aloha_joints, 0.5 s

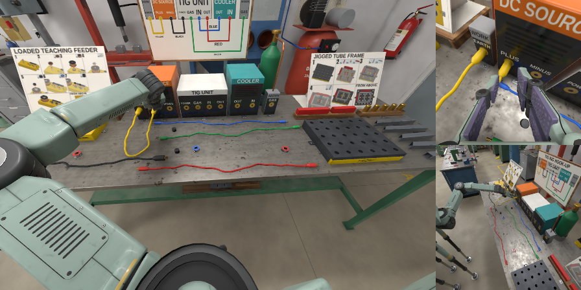R joints -53 109 91 96 113 60 -69, 930 61 132, 74 11 -67, 22 -97 8, 30. Torso joints 618. Base. Camera 234 -25 501, 68 -21 -70, -30 -95 0
[-0.923, 1.900, 1.590, 1.669, 1.976, 1.043, -1.211, 0.25, 0.618, 0.000, 0.000, 0.000]

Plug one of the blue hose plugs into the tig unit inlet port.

[-0.762, 1.915, 1.607, 1.656, 2.051, 1.362, -1.665, 0.25, 0.618, 0.000, 0.000, 0.000]
